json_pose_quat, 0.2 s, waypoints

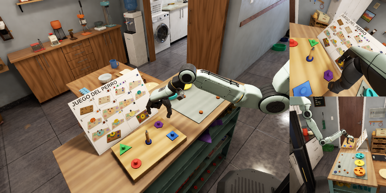R 656 113 1016, 5 7 -100, 99 12 5, 54, tips 21 7 148, 19 107 150, 8 52 89, -14 48 79. Base. Camera 388 665 1590, 42 -69 -59, -89 -43 -13
{"arm": {"position": [0.656, 0.113, 1.016], "rotation": [0.006, -0.663, -0.747, -0.041], "gripper": 0.054, "thumb": [0.021, 0.007, 0.148], "index": [0.019, 0.107, 0.150], "middle": [0.008, 0.052, 0.089], "ring": [-0.014, 0.048, 0.079]}, "base": [0.000, 0.000, 0.000]}

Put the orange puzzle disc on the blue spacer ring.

{"arm": {"position": [0.650, 0.049, 1.011], "rotation": [0.003, -0.686, -0.727, -0.035], "gripper": 0.061, "thumb": [0.023, 0.001, 0.149], "index": [0.019, 0.111, 0.150], "ring": [-0.013, 0.048, 0.080]}}
